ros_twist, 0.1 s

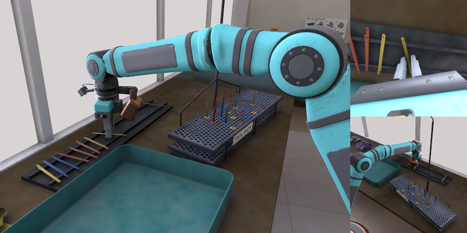R 913 179 28, 0 0 -100, 66 -75 0, 14. Base. Camera 189 600 438, 65 -65 -39, -70 -72 2

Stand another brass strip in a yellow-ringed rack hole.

twist: {linear: {x: 0.000, y: 0.001, z: 0.036}, angular: {x: 0.00, y: 0.00, z: 0.00}}
gripper: {position: 0.014}
cmd_vel: {linear: {x: 0.000, y: 0.000}, angular: {z: 0.00}}
